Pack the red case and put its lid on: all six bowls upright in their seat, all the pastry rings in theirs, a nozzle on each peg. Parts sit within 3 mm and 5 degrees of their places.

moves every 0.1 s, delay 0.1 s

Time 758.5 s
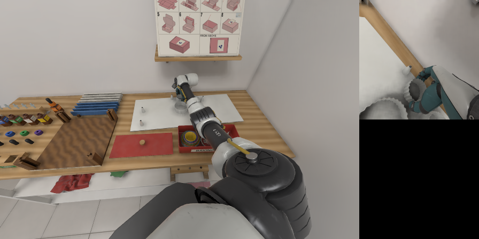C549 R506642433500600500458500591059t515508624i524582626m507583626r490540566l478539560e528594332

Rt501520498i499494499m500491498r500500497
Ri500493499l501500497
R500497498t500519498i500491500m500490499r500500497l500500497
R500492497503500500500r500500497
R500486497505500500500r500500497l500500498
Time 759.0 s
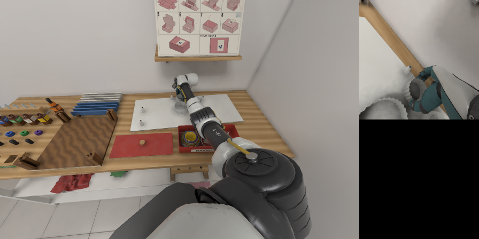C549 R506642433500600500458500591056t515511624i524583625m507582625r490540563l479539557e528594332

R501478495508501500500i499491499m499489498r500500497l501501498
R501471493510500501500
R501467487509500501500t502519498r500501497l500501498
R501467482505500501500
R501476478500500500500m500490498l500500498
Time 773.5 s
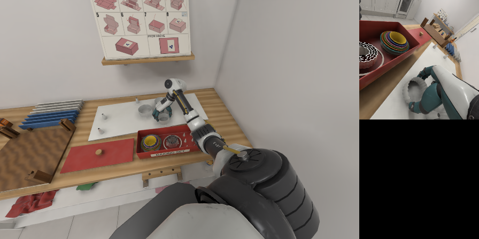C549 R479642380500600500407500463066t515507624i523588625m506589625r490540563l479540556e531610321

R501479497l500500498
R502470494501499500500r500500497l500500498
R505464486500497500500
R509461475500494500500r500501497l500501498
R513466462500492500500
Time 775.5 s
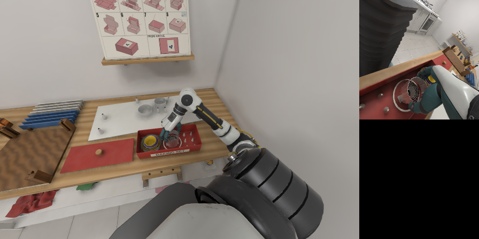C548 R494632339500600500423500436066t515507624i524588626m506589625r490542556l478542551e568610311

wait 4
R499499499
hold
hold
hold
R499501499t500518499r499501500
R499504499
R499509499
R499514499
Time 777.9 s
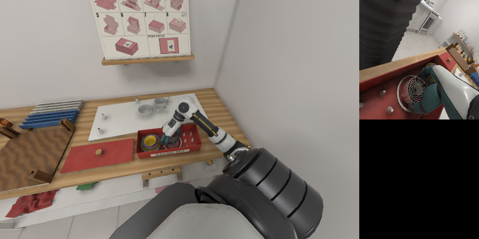C548 R494643340500600500423500436068t515505624i524588626m506589625r489543556l478542551e565617305

R500497499t500490500i500511500m500511500r500499502l500499501
R499494499t500487500i500511500m500511500r500498504l501498505
R499489500t500491500i500508500r500499503l500499503
R499484501500501500500r500499506l501498503
R498476506500504500500l501498503
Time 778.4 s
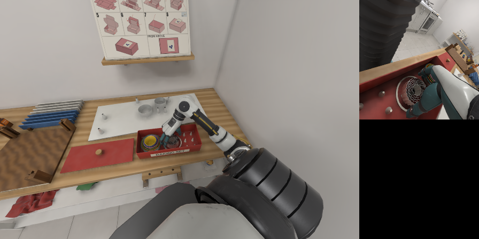C548 R494640340500600500423500437094t515492624i524601626m506601625r490541560l478540555e565616306

R495471512500509500500r500499505
R491473526500518500500r500500502l500500502
R487479538500526500500r500500502l500500501
R483488549500533500500l500500501
R481495554500536500500l501500501
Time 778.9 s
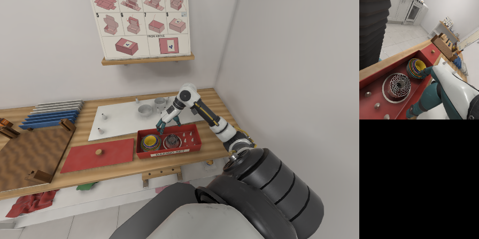C548 R490629352500600500408500461094t515492624i524601626m506601625r490540565l478538558e565610313

R481499557501538500500
R481500557501538500500
R481499557501538500500l500501501
R481499557501538500500
R481500556501539499500
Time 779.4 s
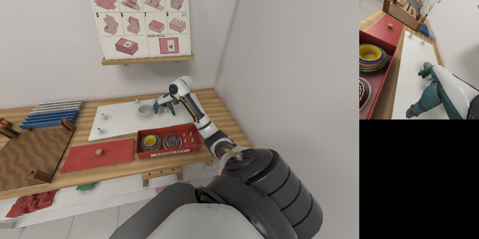C548 R481628381500600499403500525094t515492624i524601626m506601625r490540566l479539559e545614316

R481501556502539499500
R482502554502537499500
R483503552502536499500
R485504545501531499500
R488505536501525499500
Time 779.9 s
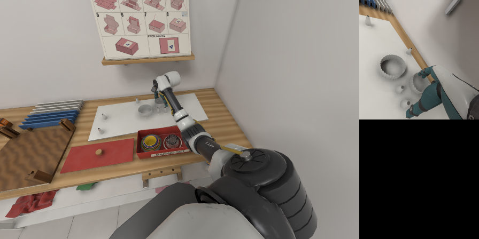C549 R472630408500600499438501578094t515492624i524601626m506601625r490540566l479539560e519608321

R491506527502519499500
R493506519502514499500
R495508513501510500500
R496509509501507500500
R498506504
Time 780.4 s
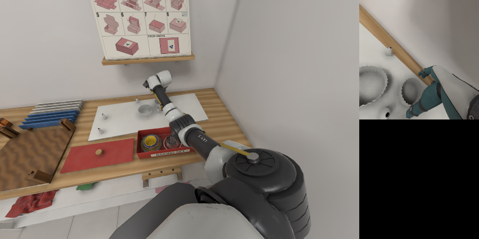C549 R469634421500600499461501592094t515492624i524601626m506601625r490540566l479539560e507598325

R499502500
hold
hold
hold
R500498498500501500500
R500498497
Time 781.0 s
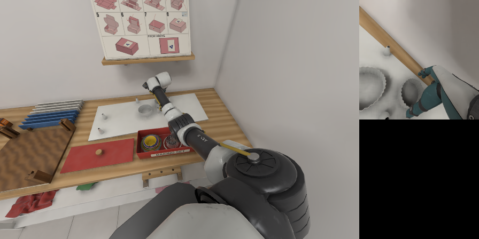C549 R468636422500600500463500593094t515492624i524601626m506601625r490540566l479539560e506597325

hold
hold
hold
R501502497
R502506495
R502511495
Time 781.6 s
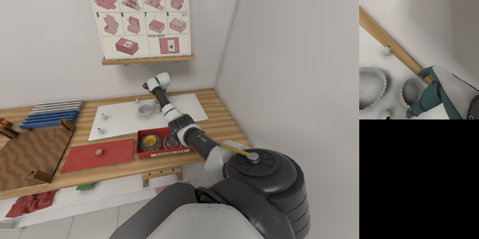C549 R469636421500600500464500593094t515492624i524601626m506601625r490540566l479539560e506598325

R501512497
R500509498
R499505498
hold
R500499499
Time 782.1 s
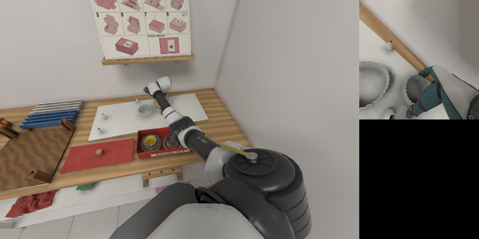C549 R469642420500600500464500593094t515492624i524601626m506601625r490540566l479539560e507600323

hold
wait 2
Rt500505500i500496500m500495500
R500498498
Rt500504500m500495500
Rt500504500i500497500m500495500
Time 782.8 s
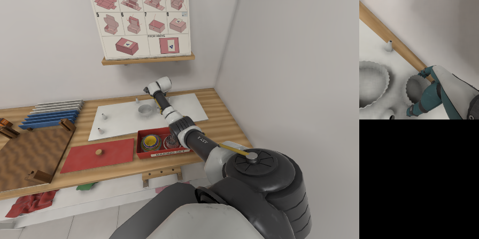C549 R469642420500600500464500593086t515496625i524598626m506598625r490540566l479539560e507600323

Rt500504500i500497500m500495500
Rt500504500i500497500m500495500
Rt500499500i500497500m500499500
Ri500497500
Ri500497500m500501500
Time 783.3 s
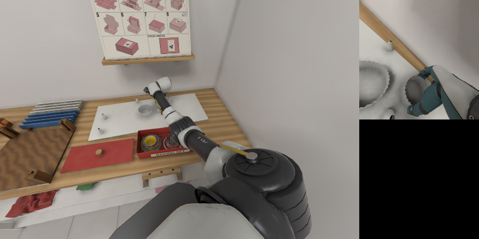C549 R469642420500600500464500593080t515498624i524593626m506593625r490540566l479539560e507600323

Rt500505501i500501500m500498500
Rt501513501i500498500m500495500r500500498l500500498
Rt501519501i499494501m500491500r500500497l501500497
R500494499t501518501i499492501m500491500
R500488499t500517500i499491500m500490499r500500497l501501497
R500479497500499500500i499491500r500500497
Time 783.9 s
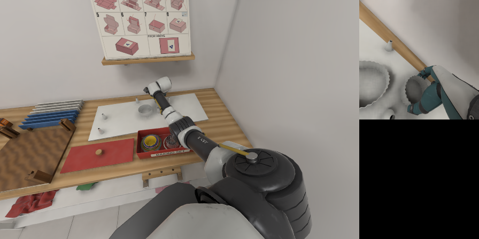C549 R469642420500600500464500593076t515501625i524593626m506593625r490540564l479539557e507600323

R501471495500497500500l500500498
R504468486500492500500r500500497l500500498
R509470473500483500500
R513475460500474500500r500501497l500501498
R516480451500468500500
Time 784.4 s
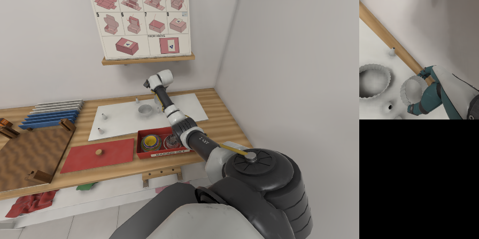C549 R470629415500600500453500588076t515501625i524592625m506592625r490540560l479540554e511603323

R517486445500464500500r500501498l500501498
R518491443500462500500
R518494442499462500500
R518496442499462500500r500501499l500501499
R518498442499462500500
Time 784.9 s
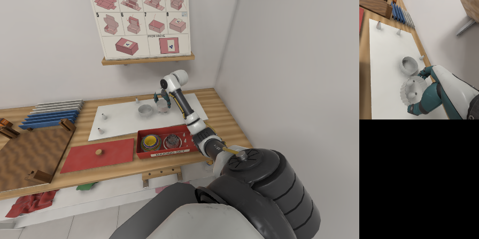C548 R479623390500600502411499546076t515501625i524592625m506592625r490541557l478541552e535613319

R518499442499462500500
R518499443498462500500
R517498444498463500500
R516498446498465500500
R515498452499468500500
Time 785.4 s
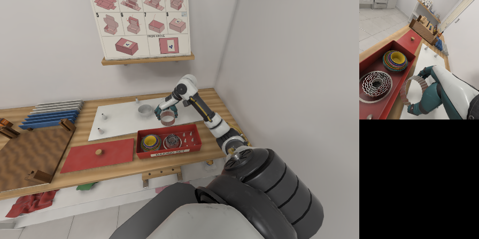C548 R488623362500600501401500483076t515501625i524592625m506592625r490542556l478542551e560610316

R513499459499473500500
R510499467499478500500
R507502474499483500500
R505507482499488500500
R503512488499493500500
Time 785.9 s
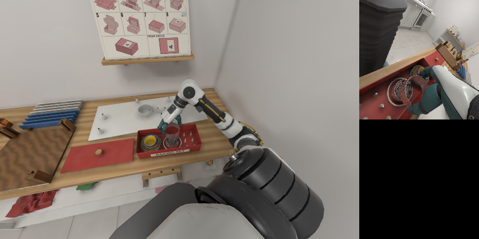C548 R494623343500600501418500442076t515501625i524592625m506592625r490542556l478542551e570605315

R501514493499496500500
R500514496
R499512498
R499508499
hold
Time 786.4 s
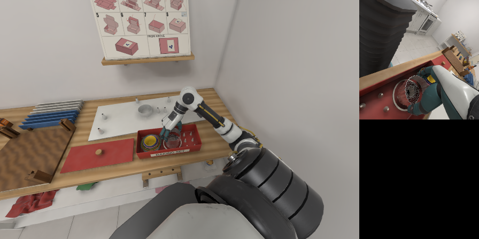C548 R495630340500600500423500437076t515501625i524592625m506592625r490542556l478542551e570609312

hold
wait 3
R499499500
hold
hold
hold
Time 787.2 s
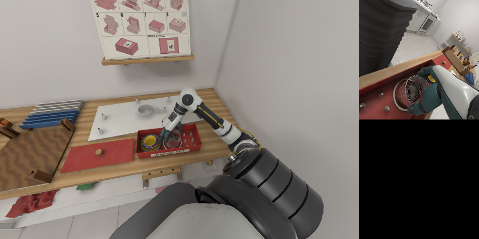C548 R495632340500600500423500437076t515501625i524592625m506592625r490542556l478542551e569610311

R497501498
R495504498
R496509498
R498514499
R500518499
R500519499
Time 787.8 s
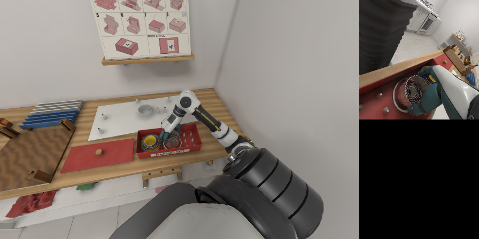C548 R494636340500600500423500437076t515501625i524592625m506592625r490542556l478542551e567613309

R499515499
R499509499
R499503499
hold
hold
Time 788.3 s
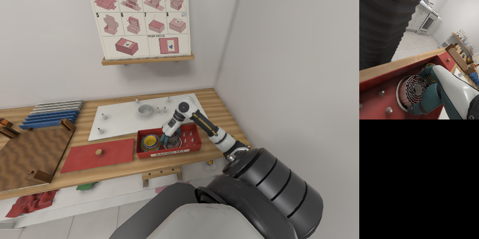C548 R494643340500600500423500437076t515501625i524592625m506592625r490542556l478542551e565617305

Rt499517500r500501499
hold
R499499499t500508501i500496501m500496500
Rt501500500i500501500m500499500r500499501
Rt501498500i500502500m500502500
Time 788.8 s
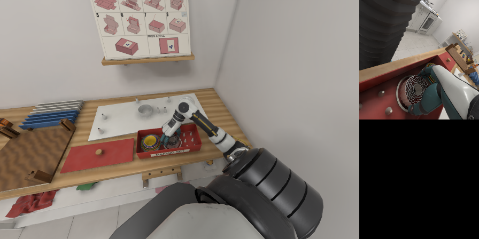C548 R494643339500600500423500437077t514500625i524592626m506592625r490543556l478542551e565617305

R500499499t501496500i500504500m500504500
R500498499t500494500i500506500m500508500r500499502l500499501
R500496499i500505500r500498503l501498505
R499492499t500498500m500504500r500499506l500499503
R499489499r500499504l501498505
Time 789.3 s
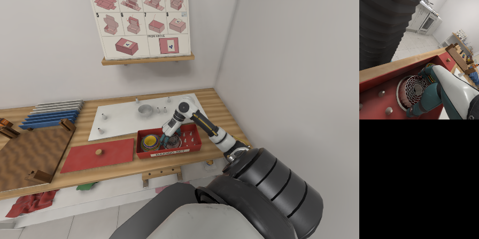C548 R494642339500600500423500437092t515493624i524600626m506600625r490540559l478541554e565617305

R499485499l500500503
R499481499r500500502
R499479499r500500502l500500502
R500479500r500500502
R500481500r500500502
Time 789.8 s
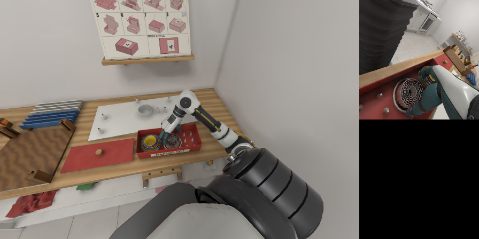C548 R494634339500600500423500437091t515494625i524600626m506600625r490540564l478540558e567613309

R499481499l501500501
R499485498r500500502
Rl500499501
hold
hold
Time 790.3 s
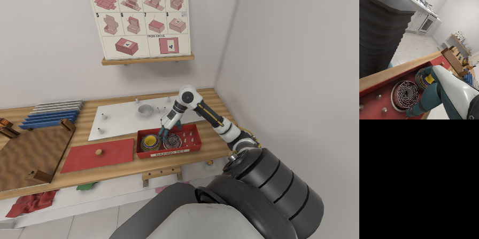C548 R494628339500600500423500437091t515494625i524600626m506600625r490540566l478539560e568609313

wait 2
R497498505t500494498i500506499m500506500
R495498513500502500500
R491499522500504500500t500495499
R488499529501506500500
R483499536501509500500
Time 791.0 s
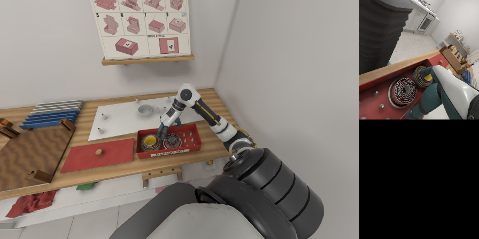C548 R492628344500600500421499439096t515488623i524605624m506606625r490540566l478539560e563610314

R478498542500512499500
R473498547500515499500
R471498547501517500500
R473499540501517500500
R477499531501516500500
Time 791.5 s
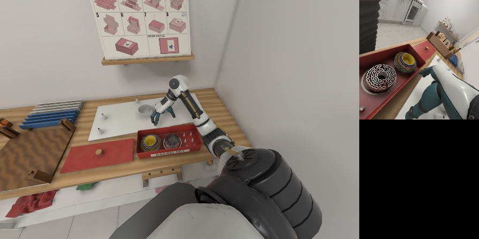C549 R481628366500600499410500457096t515488623i524605625m506606625r490540566l478539560e541612319

R481500524501514500500
R481500521502514500500
R474501527502520500500
R465502534501526500500
R459503535501530500500
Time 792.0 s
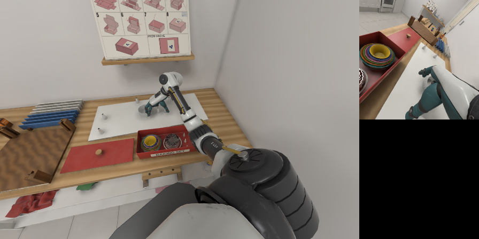C548 R470629380500600500401500484096t515488623i524605625m506606625r490540566l478539560e526609321

R459503532501530500500
R464503526501527500500
R471504520501524500500
R478504514502519500500
R482505510502515500500
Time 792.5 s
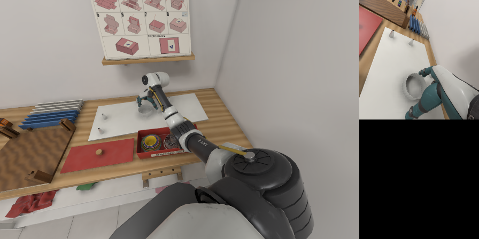C549 R452632395500600499405501531096t515488623i524605625m506606625r490540566l478539560e507603321

R487506507501511500500
R490507504501508500500
R495504502
hold
R500499499500500500500
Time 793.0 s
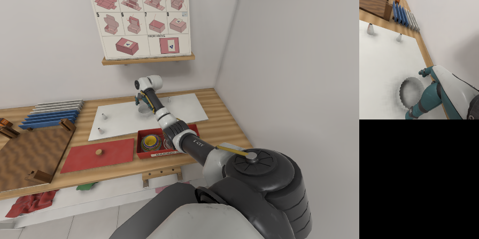C549 R445635399500600500412500547096t515488623i524605625m506606625r490540566l478539560e501601319

R500498498
hold
R501499498
R501501498
R502502498
R501503498
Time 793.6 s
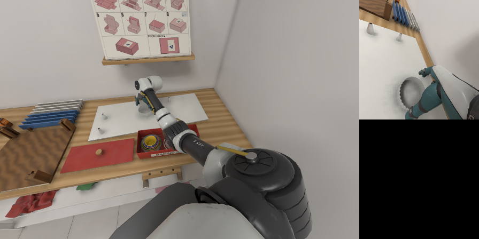C549 R446636399500600500412500547096t515488623i524605625m506606625r490540566l478539560e501602319

R501506498
R500510499
R499511499
R499508498
R500503498
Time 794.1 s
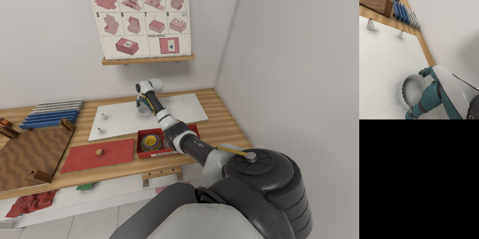C549 R446640399500600500412500547096t515488623i524605625m506606625r490540566l478539560e502603319

hold
hold
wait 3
R501498498
hold
hold
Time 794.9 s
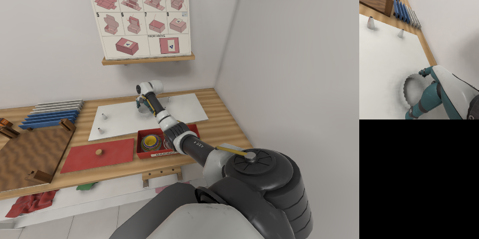C549 R446642399500600500412500547096t515488623i524605625m506606625r490540566l478539560e502603318

hold
Rt500509501i500495501m500495500
hold
Rt500508501i500496500m500495500
Rt500501501i500504499m500495500
Rm500495500
Rm500495500
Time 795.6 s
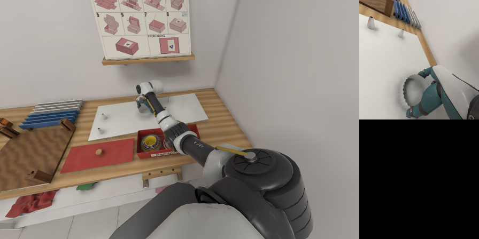C548 R446642399500600500412500547092t515493624i524600626m506600625r490540566l478539560e502603318

Rm500499500
Rt500508502i500497501m500497501r500501499l501500499
Rt500515502i499493502m500494500r500500497l501500497
Rt500520502i499491502m500490500
R499495498t500517502m500489500r500500497l501500497
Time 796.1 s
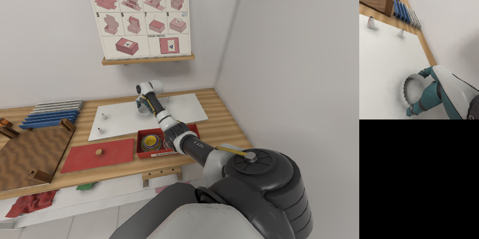C548 R446642399500600500412500547089t515496625i524602626m506599625r491540564l479539558e502603318

R499489498m500489500r500500497l501501497
R501479498
R504470497500498500500r500500497l500500498
R513466491500493500500r499500497l500500498
R526468482500485500500
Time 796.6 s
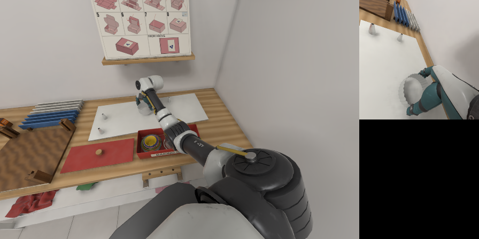C549 R447633398500600500411500545088t515496625i523600626m506598625r491540560l479539554e502603319

R539475473500478500500t499516502i500495502r500501498l500501498
R545481466500473500500
R546487461499471500500
R545492458499469500500r499501499l500501499
R543496454499468500500
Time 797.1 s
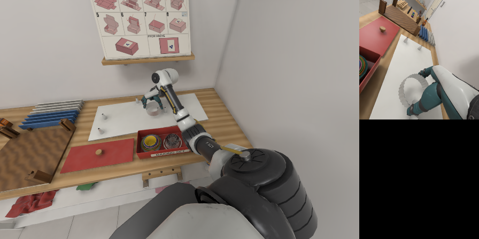C549 R466624384500600501400500506088t514496625i524601626m506598625r491541558l479540552e520609321

R540497452499468500500
R537498449499469500500r500501499l500501499
R533498448499469500500
R529499448499470499500
R525499451499473499500
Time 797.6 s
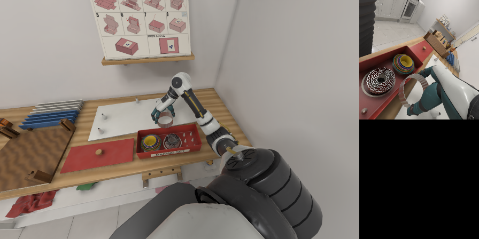C548 R485623360500600501411500454088t514496625i524601626m506598625r490542556l478542551e547611319

R519499457498477500500
R514499465498482500500
R510502473499486500500
R507507480499490500500
R504511486499494500500
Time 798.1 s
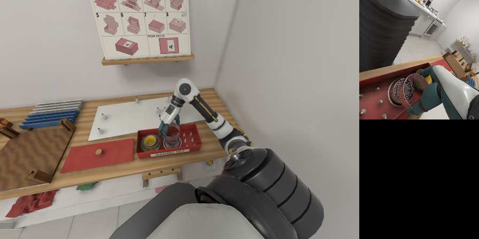C548 R493624342500600501431500427088t514496625i524601626m506598625r490542556l478542551e561610316

R501514492499497500500
R500515495500498500500
R500513497
R500508499
hold
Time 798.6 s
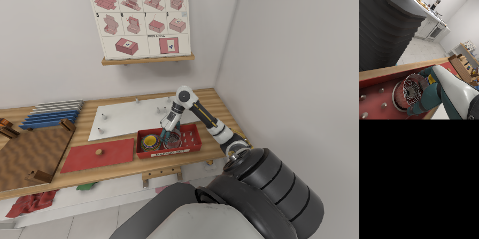C548 R494631339500600500435500424088t514496625i524601626m506598625r490542556l478542551e562613312

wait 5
R499498499
hold
hold
R499499499
hold
hold
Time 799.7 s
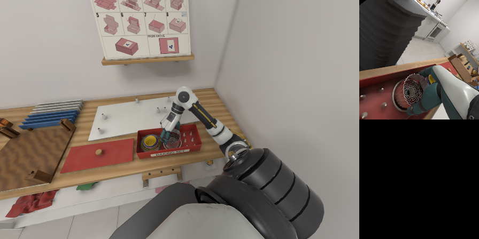C548 R494632339500600500435500424088t514496625i524601626m506598625r490542556l478542551e561614311

R500501499t500515502r500501499
R500504500
R499509499
R499514499
R499518499
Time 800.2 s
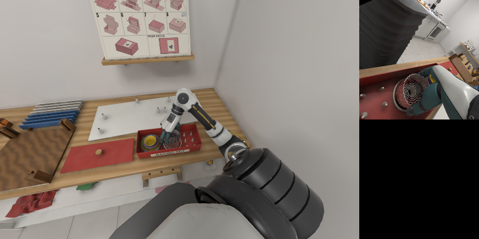C548 R494635340500600500435500424088t514496625i524601626m506598625r490543556l478542550e560615310

R500519499
R500514499
R500509499
R499503499
hold
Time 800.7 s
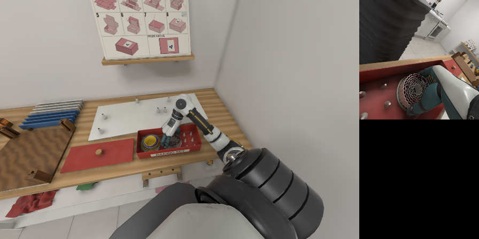C548 R494642340500600500435500424088t514496625i524601626m506598625r490543556l478542550e559618306

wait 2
R499499499t500507501i500497501m500494500
Rt501500500i500499500m500499500
Rt500498500i500502500m500502500
Rt500497499m500505500
R500497499t500498499m500505500
R500495499t500499500
